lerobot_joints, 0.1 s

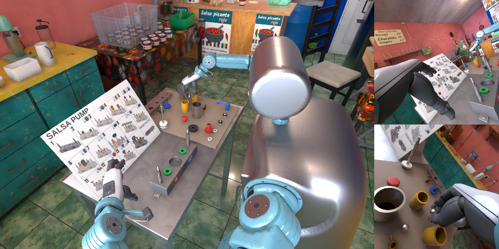R joints 91 81 -79 93 93 -54 -9, 539 -461 80, 0 0 -100, 95 31 0, 12, tips 15 31 124, 21 60 125, 4 57 125. L joints 62 78 -51 120 127 -28 -25, 488 193 176, 15 -62 -77, -64 53 -56, 96, tips 15 12 123, 21 -106 124, 4 -106 125. Torso joints 225. Base. Camera 153 509 730, 30 -71 -63, -93 -36 -3
{"right_j1.pos": 91.0, "right_j2.pos": 81.1, "right_j3.pos": -79.4, "right_j4.pos": 92.6, "right_j5.pos": 93.3, "right_j6.pos": -53.6, "right_j7.pos": -8.5, "right_grip.pos": 13, "right_thumb_x.pos": 14.9, "right_thumb_y.pos": 31.4, "right_thumb_z.pos": 124.0, "right_index_x.pos": 21.1, "right_index_y.pos": 59.9, "right_index_z.pos": 125.3, "right_middle_x.pos": 3.9, "right_middle_y.pos": 57.1, "right_middle_z.pos": 125.3, "left_j1.pos": 62.4, "left_j2.pos": 78.0, "left_j3.pos": -50.7, "left_j4.pos": 119.8, "left_j5.pos": 126.5, "left_j6.pos": -28.1, "left_j7.pos": -25.2, "left_grip.pos": 100, "left_thumb_x.pos": 15.2, "left_thumb_y.pos": 12.0, "left_thumb_z.pos": 123.1, "left_index_x.pos": 21.2, "left_index_y.pos": -105.7, "left_index_z.pos": 124.2, "left_middle_x.pos": 4.1, "left_middle_y.pos": -106.2, "left_middle_z.pos": 125.3, "t1.pos": 225.3, "forward.pos": 0.0, "left.pos": 0.0, "turn_left.pos": 0.0}

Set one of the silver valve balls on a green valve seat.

{"right_j1.pos": 95.2, "right_j2.pos": 80.7, "right_j3.pos": -75.7, "right_j4.pos": 97.4, "right_j5.pos": 91.0, "right_j6.pos": -61.3, "right_j7.pos": -2.0, "right_grip.pos": 0, "right_thumb_x.pos": 15.4, "right_thumb_y.pos": 37.5, "right_thumb_z.pos": 122.9, "right_index_x.pos": 20.8, "right_index_y.pos": 55.6, "right_index_z.pos": 124.1, "right_middle_x.pos": 4.2, "right_middle_y.pos": 55.0, "right_middle_z.pos": 125.0, "left_j1.pos": 62.4, "left_j2.pos": 78.0, "left_j3.pos": -50.7, "left_j4.pos": 119.8, "left_j5.pos": 126.5, "left_j6.pos": -28.1, "left_j7.pos": -25.3, "left_grip.pos": 100, "left_thumb_x.pos": 15.2, "left_thumb_y.pos": 12.0, "left_thumb_z.pos": 123.1, "left_index_x.pos": 21.2, "left_index_y.pos": -105.7, "left_index_z.pos": 124.2, "left_middle_x.pos": 4.1, "left_middle_y.pos": -106.2, "left_middle_z.pos": 125.3, "t1.pos": 225.3, "forward.pos": 0.0, "left.pos": -0.1, "turn_left.pos": 0.0}
